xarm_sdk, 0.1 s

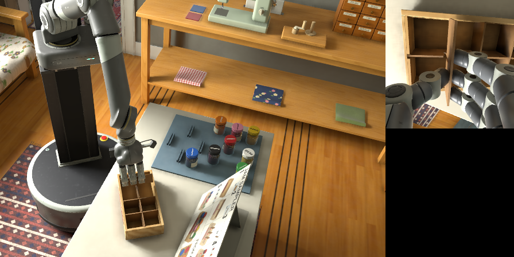R 653 135 888, 14 5 -99, 99 -10 14, 0, tips 0 -12 176, 30 10 177, 0 9 178, -30 8 178. Base. Camera 1603 -92 2087, -65 31 -69, 35 93 8
arm.set_servo_cartesian([652.6, 135.4, 888.3, 172.1, -3.9, 84.6])
arm.set_gripper_position(0)
arm.move_thumb(0.0, -11.5, 175.6)
arm.move_index(30.3, 10.0, 177.5)
arm.move_middle(0.0, 8.9, 178.2)
arm.move_ring(-30.3, 8.3, 177.9)
base.move(0.0, 0.0, 0.0)

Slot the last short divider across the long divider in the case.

arm.set_servo_cartesian([652.2, 132.4, 885.3, 172.0, -4.1, 84.6])
arm.move_thumb(0.0, 6.7, 166.1)
arm.move_index(30.3, 1.4, 173.9)
arm.move_middle(0.0, -1.7, 173.5)
arm.move_ring(-30.3, -1.0, 174.1)
